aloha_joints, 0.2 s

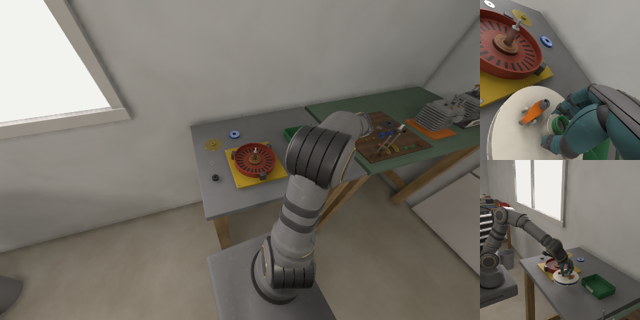R joints 19 18 -43 102 54 62 -95, 376 -293 97, 0 0 -100, 99 17 0, 25, tips 13 20 104, 19 57 105, 3 58 105. Torso joints 463. Base. Camera 13 131 593, 62 -23 -75, -34 -94 0
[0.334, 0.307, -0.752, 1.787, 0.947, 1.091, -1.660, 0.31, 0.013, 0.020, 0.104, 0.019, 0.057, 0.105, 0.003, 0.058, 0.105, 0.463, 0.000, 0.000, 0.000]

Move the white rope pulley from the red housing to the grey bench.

[0.366, 0.364, -0.719, 1.841, 1.025, 1.035, -1.761, 0.13, 0.016, 0.049, 0.093, 0.017, 0.036, 0.098, 0.004, 0.047, 0.101, 0.463, 0.000, 0.000, 0.000]
